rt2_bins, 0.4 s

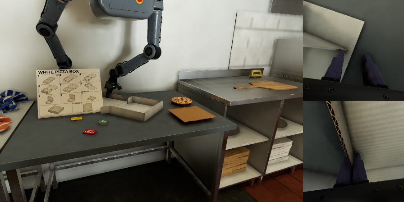R 366 -47 19, 34 18 -92, -47 88 0, 7. L 376 323 35, -20 36 -91, 97 -8 -25, 40. Base. Camera -1005 526 461, 76 -57 -31, -59 -81 2

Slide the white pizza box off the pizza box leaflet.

0 128 128 128 128 128 128 255 128 125 128 128 127 134 146 128 128 128
